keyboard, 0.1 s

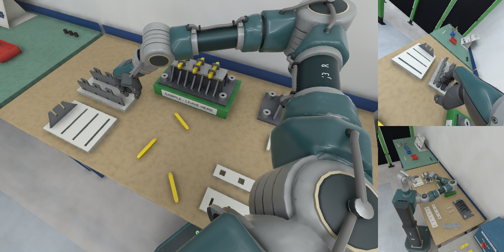R -184 409 401, -8 100 3, -90 -9 42, 17, tips 15 31 124, 23 63 125, 6 63 125, -10 41 66, -21 39 60. Base. Head -35 56. Camera 545, 0 83 56, 100 0 0

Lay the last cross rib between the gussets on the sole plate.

> a23 f2
